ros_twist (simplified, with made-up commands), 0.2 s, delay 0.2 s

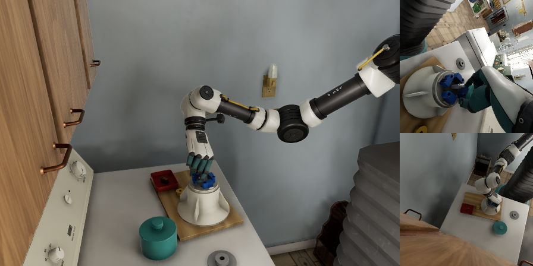R 504 -335 143, 30 6 -95, -21 98 0, 16, tips 14 25 124, 15 67 126, 7 45 63, -10 43 56, -22 42 51. Base. Camera 693 428 634, -23 -88 -40, -97 26 0

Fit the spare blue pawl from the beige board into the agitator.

twist: {linear: {x: 0.002, y: 0.001, z: -0.017}, angular: {x: 0.00, y: 0.00, z: 0.00}}
gripper: {position: 0.000}
thumb: {thumb_x: 0.000, thumb_y: 0.000, thumb_z: 0.000}
index: {index_x: 0.000, index_y: 0.000, index_z: 0.000}
middle: {middle_x: 0.000, middle_y: 0.000, middle_z: 0.000}
ring: {ring_x: 0.000, ring_y: 0.000, ring_z: 0.000}
little: {little_x: 0.000, little_y: 0.000, little_z: 0.000}
cmd_vel: {linear: {x: 0.000, y: 0.000}, angular: {z: 0.00}}
